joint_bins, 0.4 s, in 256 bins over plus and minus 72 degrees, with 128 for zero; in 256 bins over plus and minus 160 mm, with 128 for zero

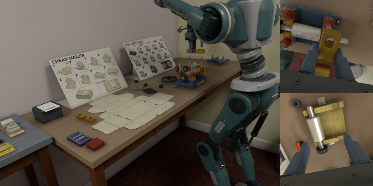R joints 105 39 -113 79 -75 80 -66, 545 -250 196, -1 0 -100, -98 -21 1, 63. L joints 118 7 -116 102 -64 65 -86, 383 -21 209, 0 0 -100, 21 -98 0, 29. Torso joints 420. Base. Camera -609 1066 471, 79 -51 -34, -57 -81 -10

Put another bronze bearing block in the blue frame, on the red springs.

128 128 128 128 128 128 128 146 122 126 124 128 122 122 131 0 128 128 128 128
